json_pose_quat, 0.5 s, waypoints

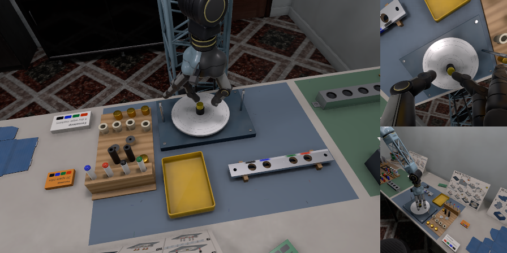R 512 -193 109, 2 1 -100, -66 -75 -2, 36, tips 0 -29 176, 30 118 163, 0 30 179, -30 118 163. Base. Camera 1010 -391 620, -62 18 -77, 34 94 -6
{"arm": {"position": [0.512, -0.193, 0.109], "rotation": [0.009, -0.936, 0.352, -0.006], "gripper": 0.036, "thumb": [0.000, -0.029, 0.176], "index": [0.030, 0.118, 0.163], "middle": [0.000, 0.030, 0.179], "ring": [-0.030, 0.118, 0.163]}, "base": [0.000, 0.000, 0.000]}

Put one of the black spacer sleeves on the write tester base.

{"arm": {"position": [0.542, -0.339, 0.132], "rotation": [-0.004, -0.917, 0.398, 0.004], "gripper": 0.034, "thumb": [0.000, -0.029, 0.175], "index": [0.030, 0.124, 0.158], "middle": [0.000, 0.027, 0.178], "ring": [-0.030, 0.124, 0.158]}}
